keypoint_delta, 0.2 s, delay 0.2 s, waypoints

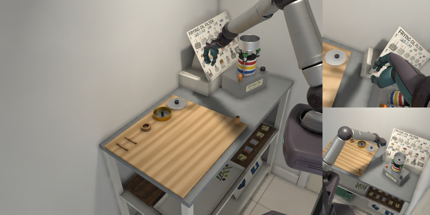R 204 662 1282, -1 100 3, -50 -3 86, 19, tips 15 31 123, 23 65 125, 6 65 124, -10 40 66, -22 39 59. Base. Camera 1769, -5 59 81, 100 8 0

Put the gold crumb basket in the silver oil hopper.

R411557457506501501489500500t499496501i500501500m500501501r500500500l500500501 B500500500
